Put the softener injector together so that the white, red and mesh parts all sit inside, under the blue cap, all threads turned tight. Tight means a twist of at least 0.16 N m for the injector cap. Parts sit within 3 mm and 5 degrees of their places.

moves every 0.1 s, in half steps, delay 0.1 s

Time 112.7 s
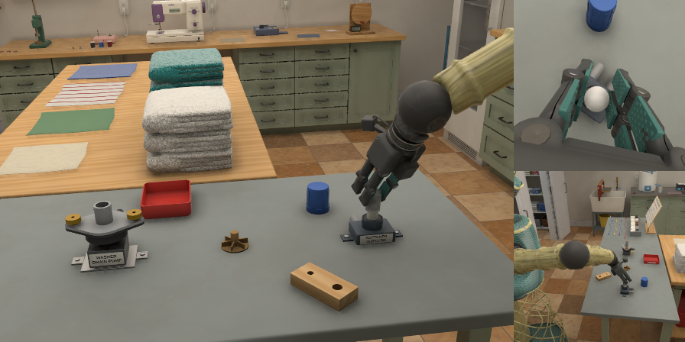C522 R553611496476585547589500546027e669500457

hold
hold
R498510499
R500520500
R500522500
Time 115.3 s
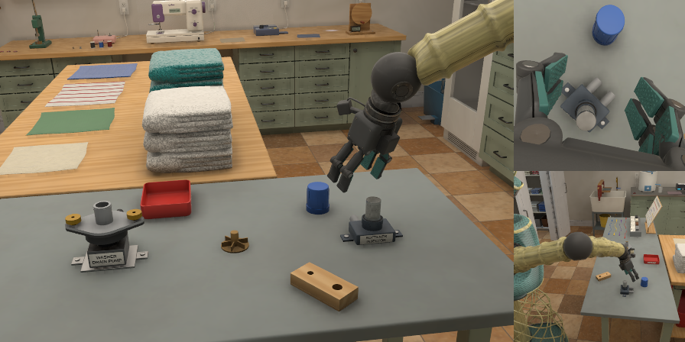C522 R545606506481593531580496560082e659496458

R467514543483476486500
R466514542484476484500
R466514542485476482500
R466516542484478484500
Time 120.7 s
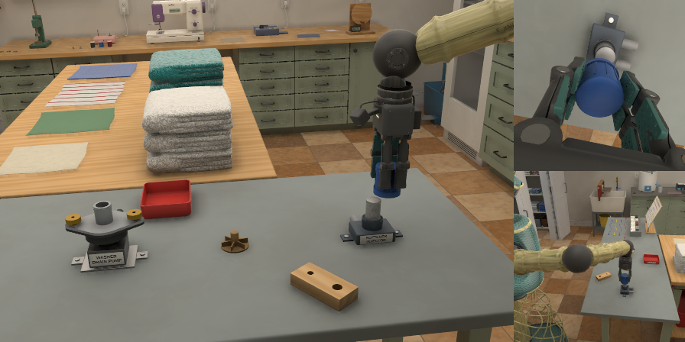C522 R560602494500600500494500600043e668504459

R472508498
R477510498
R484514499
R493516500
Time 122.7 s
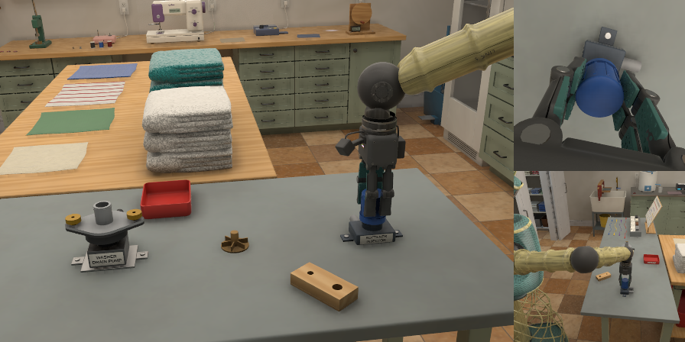C522 R554616494500600500493500600043e660510463

hold
R501504498499526502500
R501504498499554502500
R501504498499578502500
R500506500497594500500
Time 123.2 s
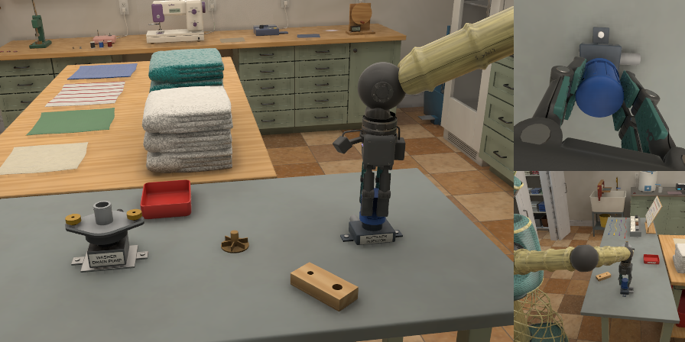C522 R554616494500600500521500598043e659509463

R500506500497602500500
R500506500497604500500
R500506500497604500500
R501506498497602500500
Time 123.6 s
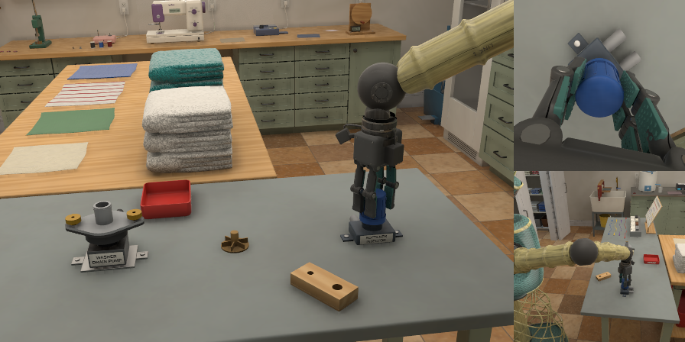C522 R554616494500600501583499556043e656503461

R500506500497602500500
R501506498496604502500
R501506498496604502500
R503506500497604500500e485482494
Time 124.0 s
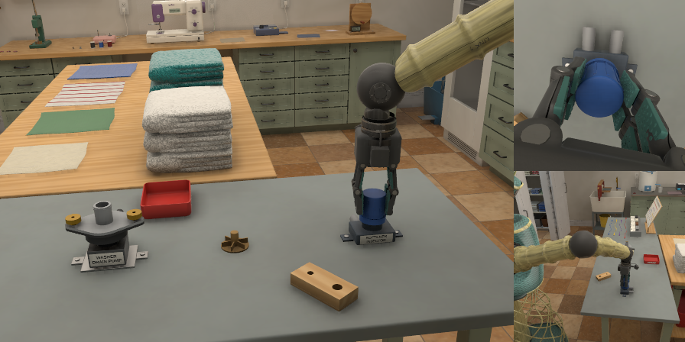C522 R554617494501600501598500482043e652497460

R503506500499604502500
R503506500499604502500
R503506500499602502500
R503506500499600502500
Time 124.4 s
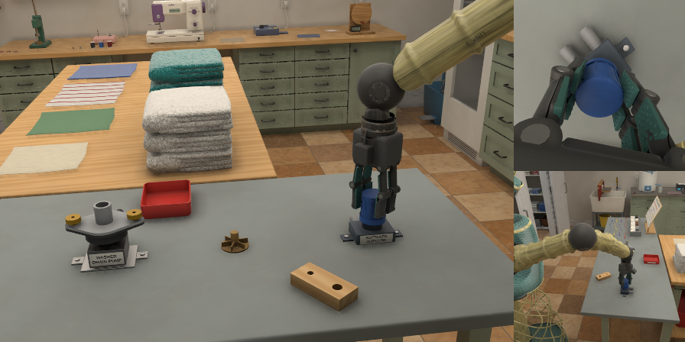C522 R554617494500600500557500418043e647491458

R503506500499586502500
R503506500497566500500
R503506500498538499500
hold
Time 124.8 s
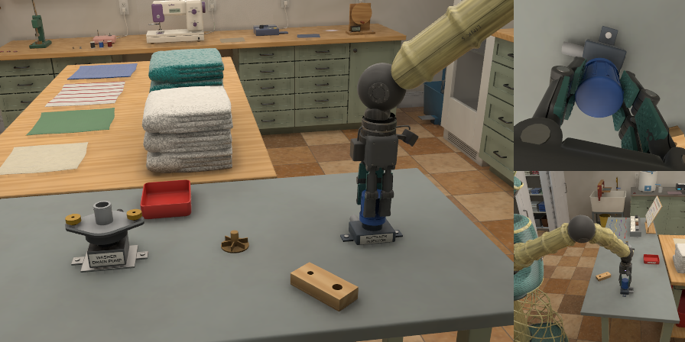C522 R554617494500600501504501400043e641485455

hold
R500500500500500500500
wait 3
R500502500500474500515
R503504500500446500500
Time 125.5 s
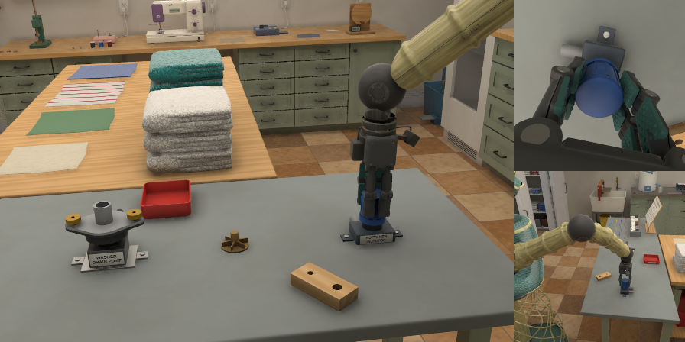C522 R554617494500600501501501400043e640484455

R503504500500422500500
R501504498500404500500
R501502498500396500500
R501502498500394500500
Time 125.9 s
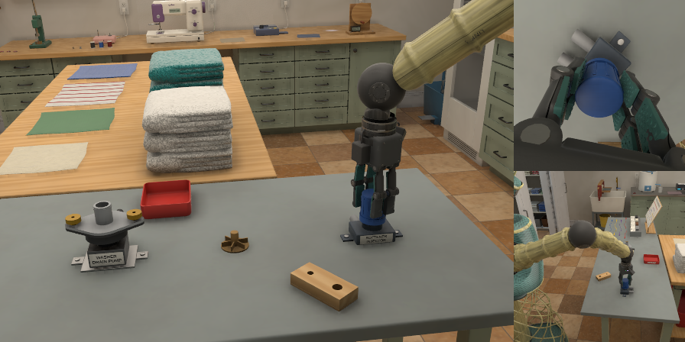C522 R554617494500600500554500416043e646490457

R500500500502394501500
R498500499502396501500
R498498499502396501500
R498498499500396500500
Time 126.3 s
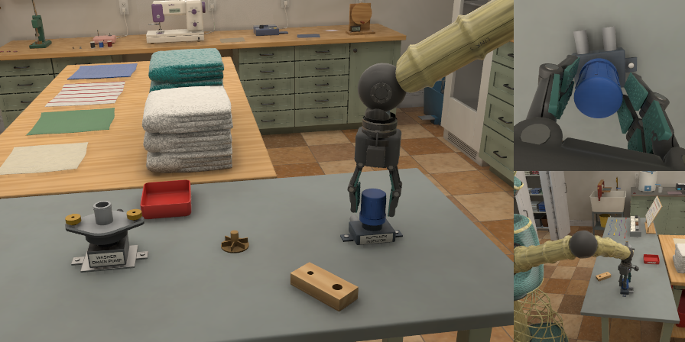C522 R554617494500600500598500480058e652498460

R500498500500396500500
R500500500502396501500
R500500500502398501500
R500500500500398500500
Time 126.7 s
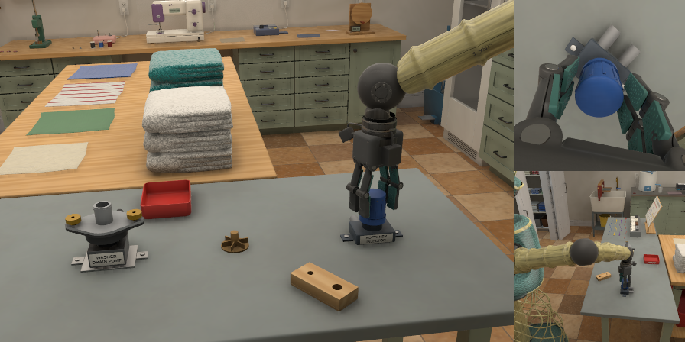C522 R554617494500600500582500557058e657504461

R498500499502396501500
R498500499502396501500
R501500498501396498500
R500498500502396501500
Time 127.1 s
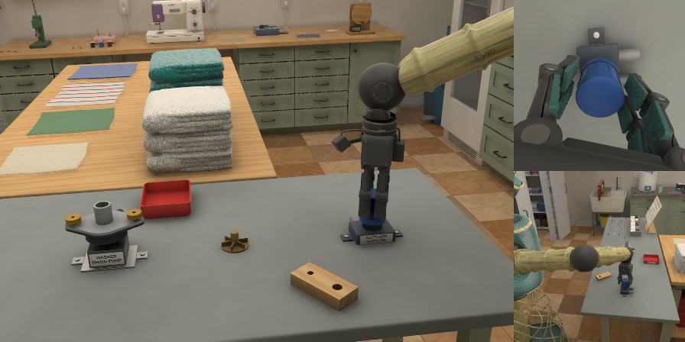C522 R554617494500600500518500598058e660509463

R498500499502396501500
R498500499500398500500
R500500500500414500500
R500500500500440500480
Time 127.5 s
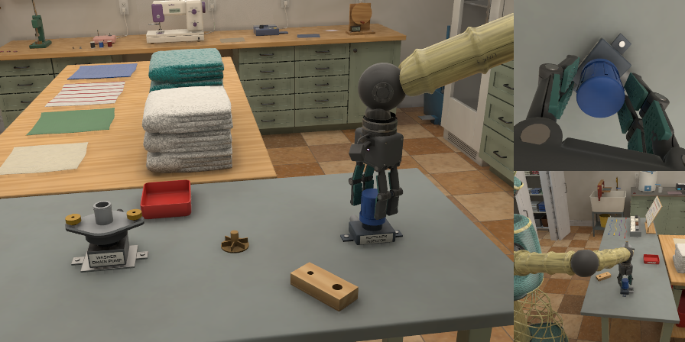C522 R554617494500600500442500582058e662513463

R498500499500490500500
R498500499500540500500
R500500497500578500500
R500500497498598499500
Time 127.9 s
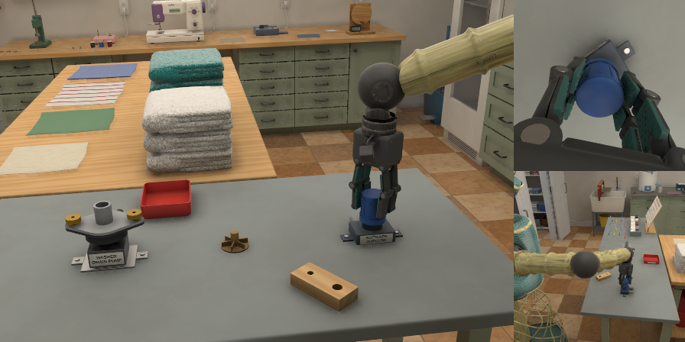C522 R554617494500600500433500575045e662514463

R498500499498604499492
R498500499498604499500e491488499
R500500500498604499500
R500500500498604499500
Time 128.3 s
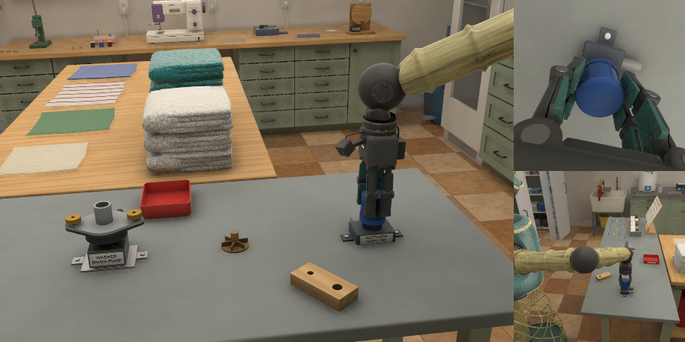C522 R554617494500600500504500600044e660510463

R500500500497604500500
R500500500497604500500
R500500500497604500500
R500500500497604500500
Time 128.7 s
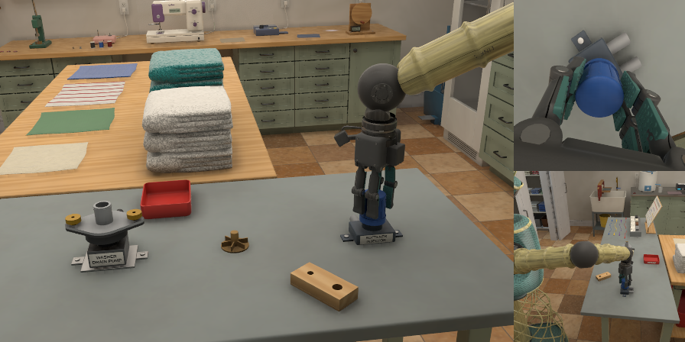C522 R554617494500600501574499567044e657505462

R500500500497604500500
R500500500497604500500
R500500500499604502500
R500500500499604502500
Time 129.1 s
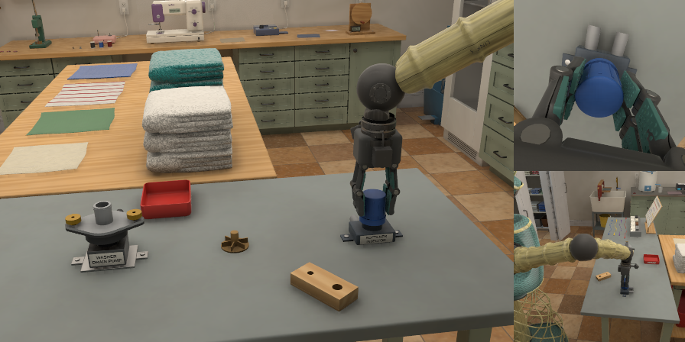C522 R554617494501600500600499494044e653499460

R500500500500604500500
R500502500500604500500
R500502500500604500500
R501502498498602499500
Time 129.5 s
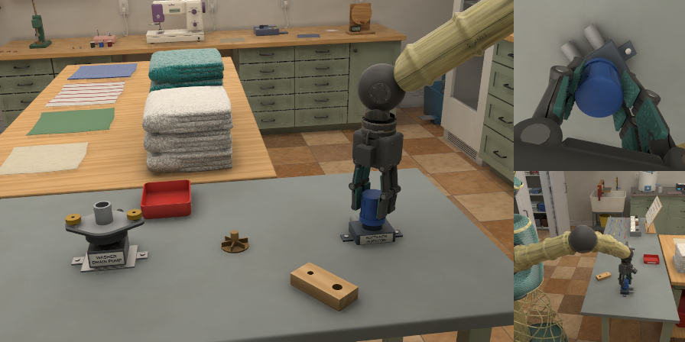C522 R554617494500600500565500424044e647492458

R501502498498586499500
R501500498498566499500
R501500498498536499500
hold
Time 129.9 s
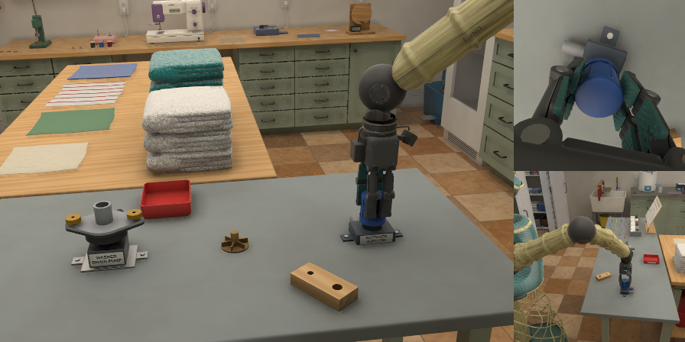C522 R554617494500600501506501400044e641485455

R501500498498502499500
hold
hold
R501500498498472499514
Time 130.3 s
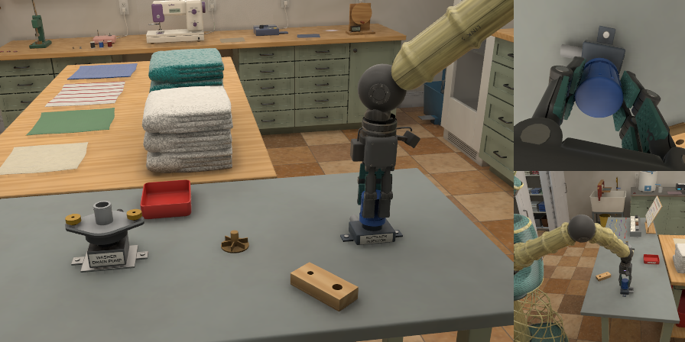C522 R554617494500600501500501400044e640484455

R501500498498442499500
R500500500500420500500
R497500500500404500500
R498500499500398500500
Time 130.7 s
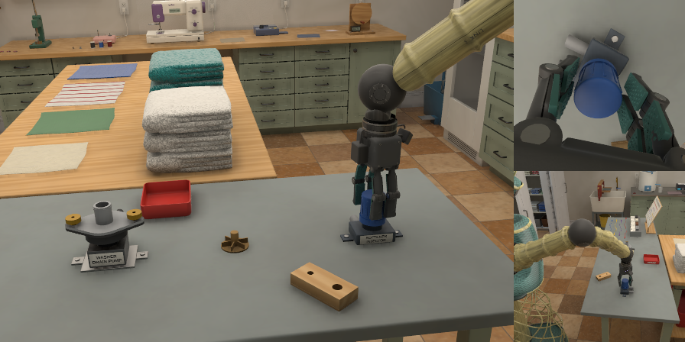C522 R554617494500600500537500407059e644489457

R500500500502396501500
R500498500502396501500
R498498499502396501500
R498500499502396501500
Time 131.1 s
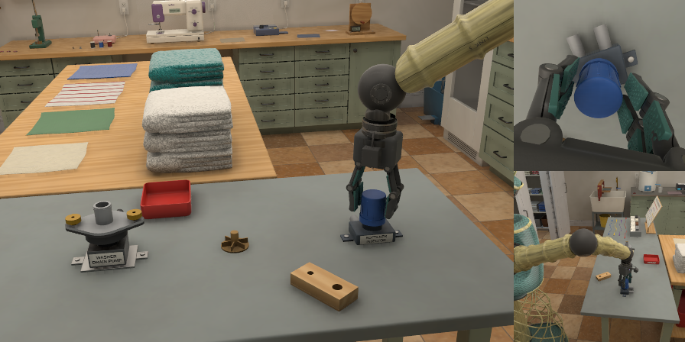C522 R554617494500600500592500461059e651496460

R498500499500396500500
R500500500500396500500
R500500500502398501500
R500500500502398501500
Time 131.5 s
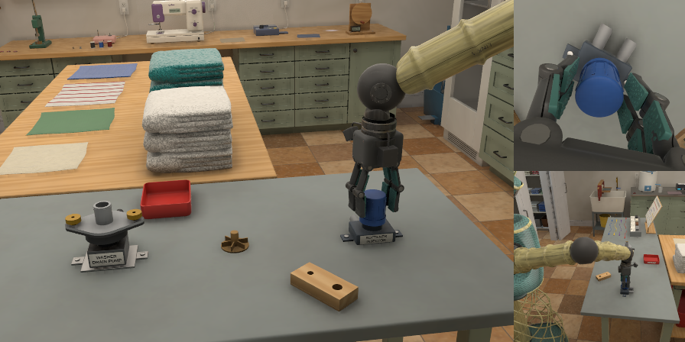C522 R554617494500600499592500539059e656503461

R500500497503396500500
R498500499503396500500
R498498499500396500500
R500500500500396500500
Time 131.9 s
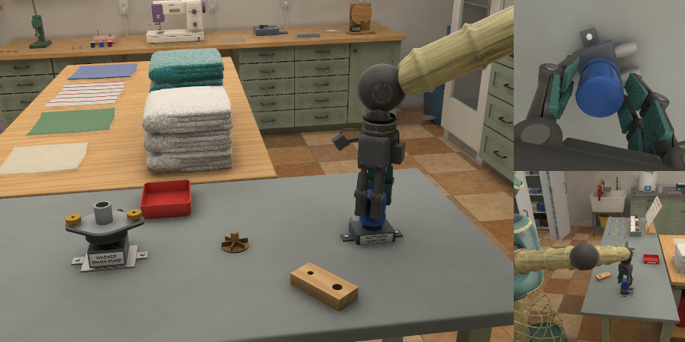C522 R554617494500600500537500593059e659508462

R500500500502396501500
R500500500500396500500
R498500499500400500500
R498500499502414501500
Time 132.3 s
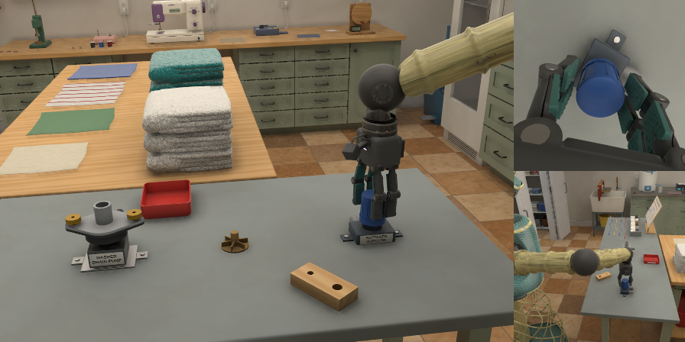C522 R554617494500600500459500591059e661513463

R500500500502438501480
R500500500500490500500
R500500500498542499500
R498500499498578499500e496492499
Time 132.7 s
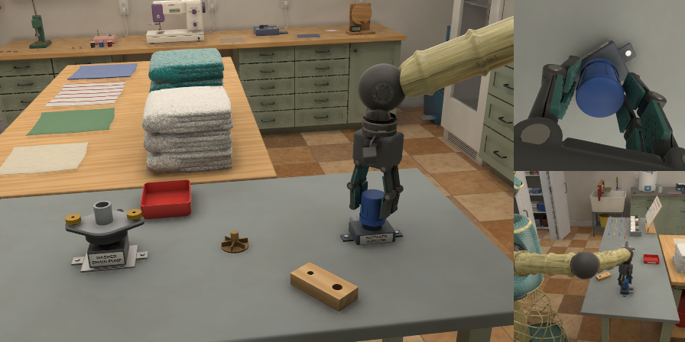C522 R554617494500600500426500567045e662515464

R500500497500596500500
R498500499498602499500
R498500499498604499493
R498500499498604499504
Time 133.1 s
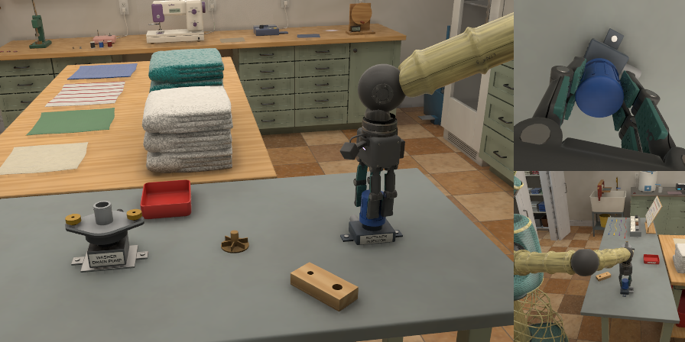C522 R554617494500600500484500599043e660512463

R498500499498604499500
R500500500497604500500
R500500500497604500500
R500500500497604500500
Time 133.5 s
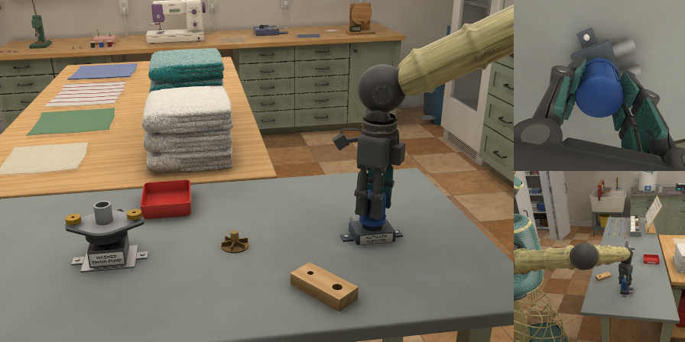C522 R554617494500600501560499580043e658506462

R500500500497604500500
R500500500497604500500e489482495
R500500500496604502500
R500500500496604502500
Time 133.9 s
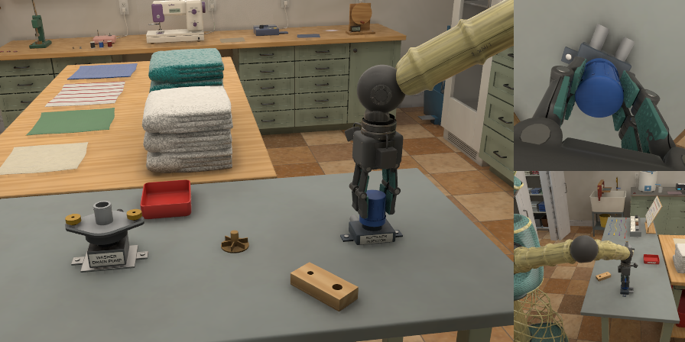C522 R554617494501600501599499514043e654501461

R500500500496604502500
R500500500497604500500
R500500500499604502500
R500500500499604502500
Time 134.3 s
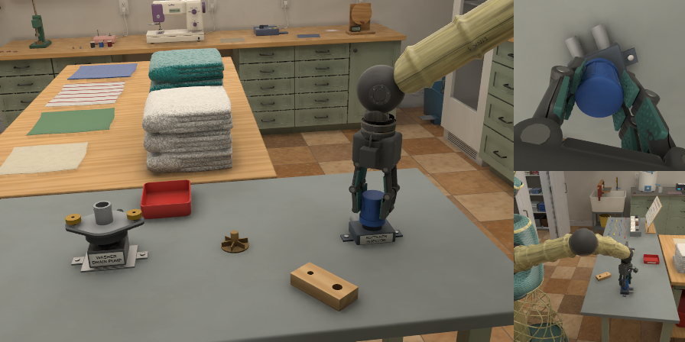C522 R554617494501600501579500439043e649495459

R500500500499600502500
R500500500499586502500
R500500500499566502500
R501500498499536502500
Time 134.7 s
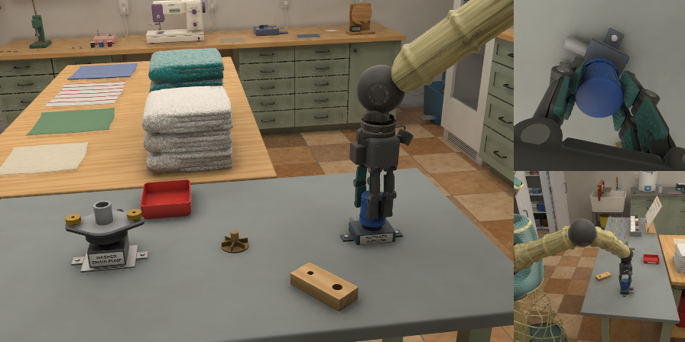C522 R554618494501600501517500402043e642487456

R501500498499512502500
hold
hold
R500500500499472502515
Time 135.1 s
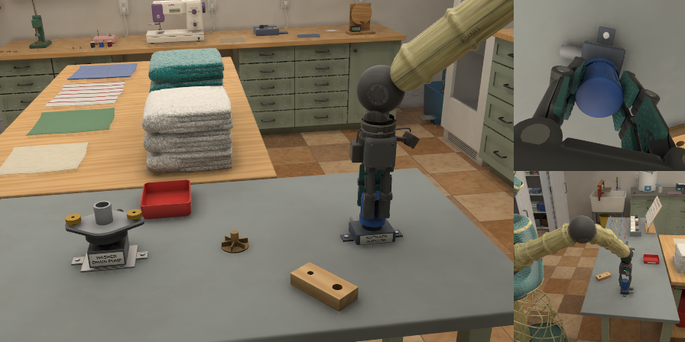C522 R554618494501600501501501400043e640485455

R500500500499444502500
R500500500499420502500
R501500498500404500500
R498500499502398501500
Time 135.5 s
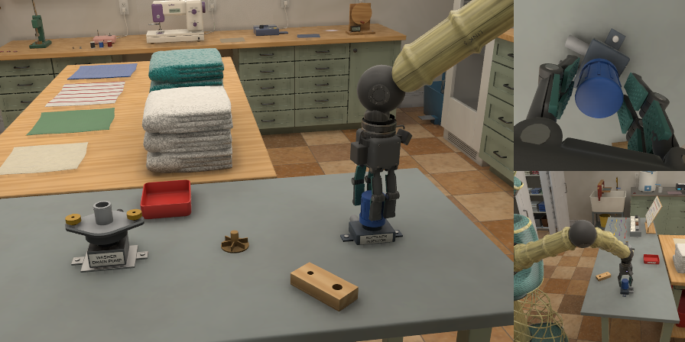C522 R554618494500600500537500407058e645490457

R498498499502396501500
R498500499500396500500
R498500499500396500500
R500500500502396501500
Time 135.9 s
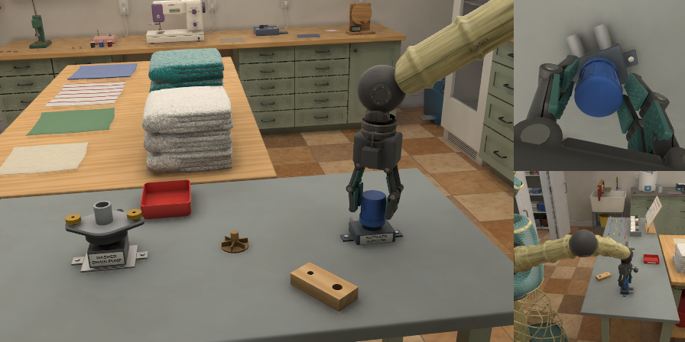C522 R554617494500600500592500461058e651497460

R500498500502396501500
R498500499500396500500
R498500499500396500500
R500500500502398501500
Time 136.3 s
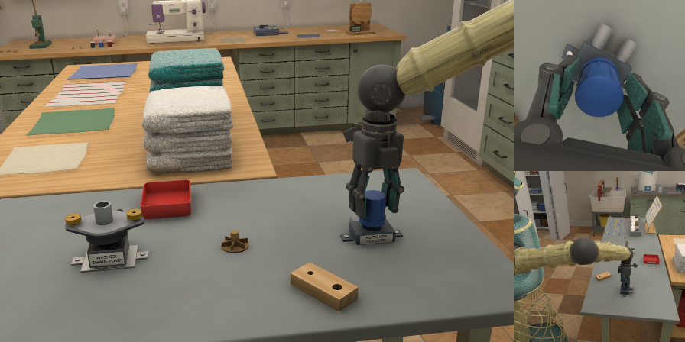C522 R554617494500600500592500539058e655504462

R500500500502398501500
R500500500502396501500
R498500499500396500500
R498500499500396500500
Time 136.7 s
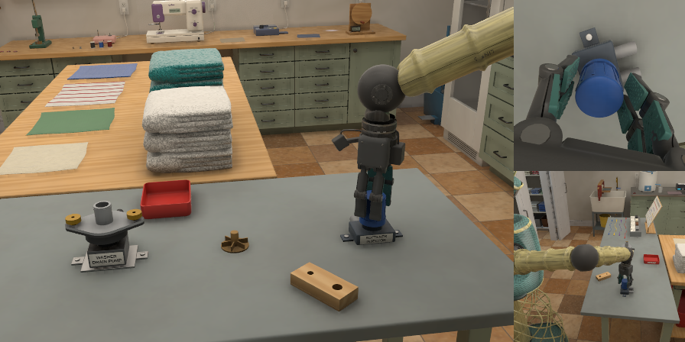C522 R554618494500600500537500593058e659509463

R498498499502396501500
R501500498502396501500
R500500500503400500500
R500500500501414498500
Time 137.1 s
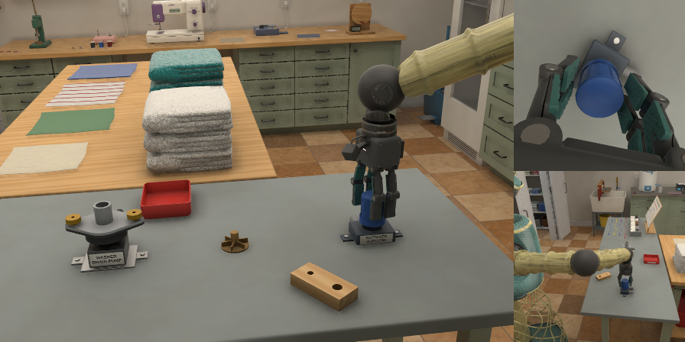C522 R554618494500600500459500591058e661513463

R498500499500438500480
R498500499500490500500
R500500500500542500500
R500498500500574500500
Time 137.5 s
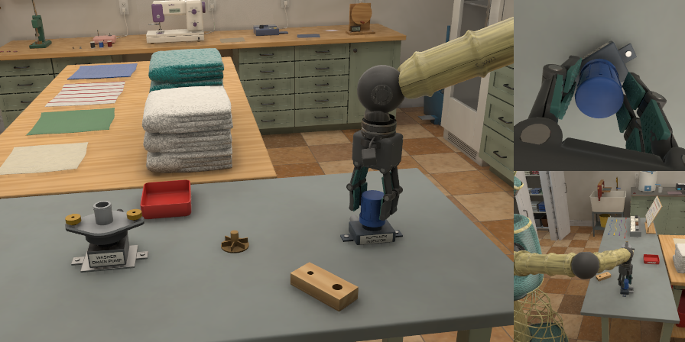C522 R554618494500600500426500567045e662515464

R500500500498592499500e497488498
R500500500498602499492
R500500500498604499500
R500500500498604499500
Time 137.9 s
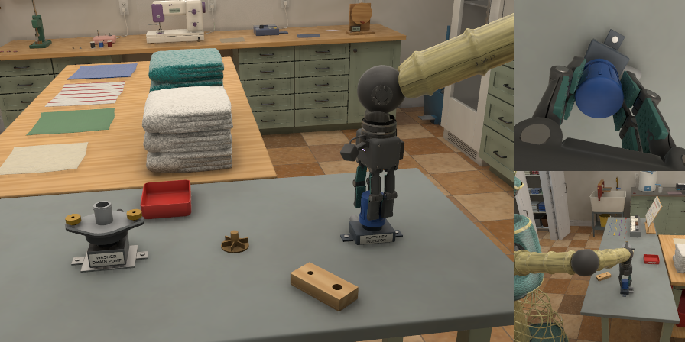C522 R554618494500600500482500598045e660512463

R500500500497604500500
R501500498497604500500e492484497
R501500498497604500500
R500500497497604500500
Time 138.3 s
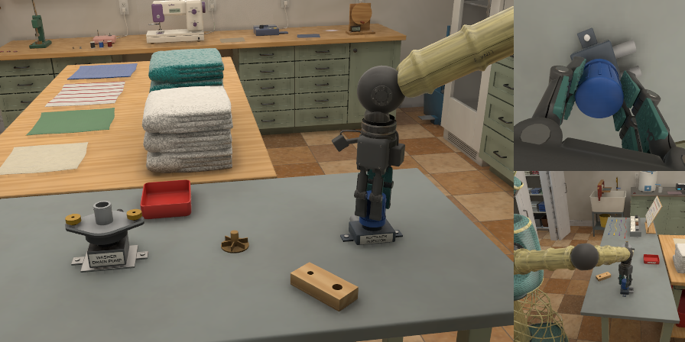C522 R554618494500600501558499581044e658507462

R500500497497604500500
R500500497496604502500
R500500497496604502500
R500500497499604502500
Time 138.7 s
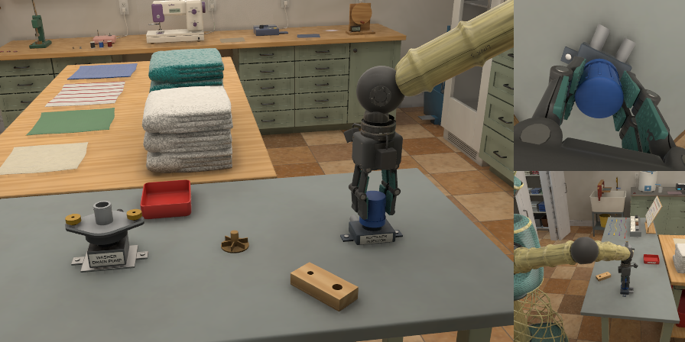C522 R554618494501600500599499515044e654502461

R500500497499604502500
R500500497499604502500
R500500497499604502500e481474492
R500500497500604500500
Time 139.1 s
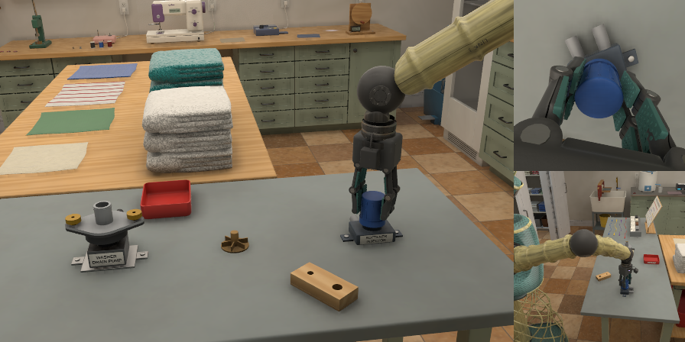C522 R554618494500600500580500440044e650495459

R498500499498602499500
R498500499498586499500
R498500499498568499500
R498500499498540499500
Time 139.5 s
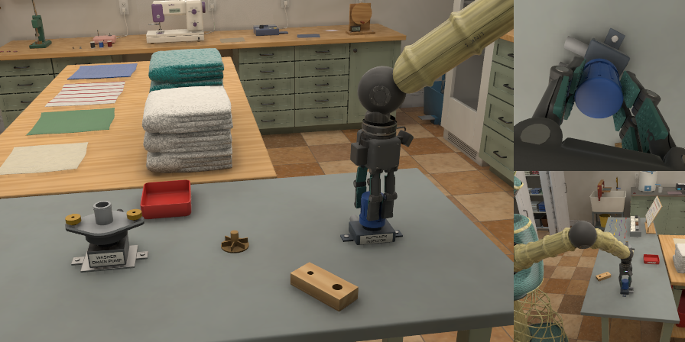C522 R554618494500600500519500402044e644489457

R498500499498514499500
hold
hold
R498500499499472502514
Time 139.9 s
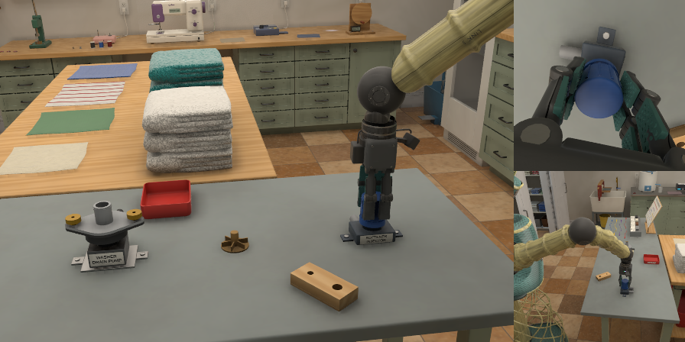C522 R554618494500600501501501400044e642487456

R498500499499442502500
R500500500500416500500
R500500500500400500500
R500500500500396500500
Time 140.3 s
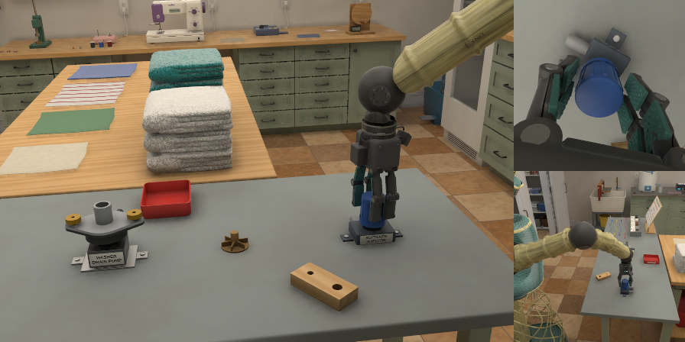C522 R554618494500600500539500408059e646491458

R501500498500398500500
R500498500502398501500
R500500500502398501500
R498500499502398501500
